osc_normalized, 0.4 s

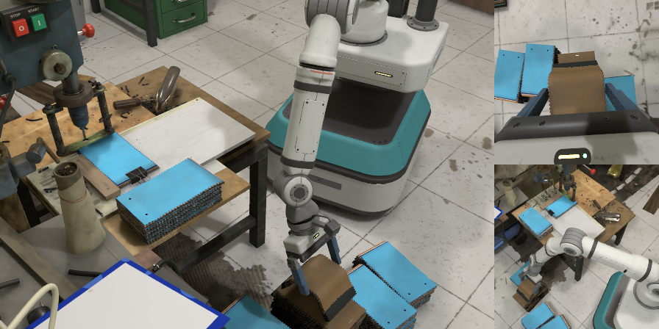R 681 155 244, 12 40 -91, 96 -28 0, 106. Camera 1415 348 1183, -68 -35 -64, -46 89 0

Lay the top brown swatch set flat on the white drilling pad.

[-0.252, -0.170, 0.505, 0.000, 0.000, 0.000, -0.89]
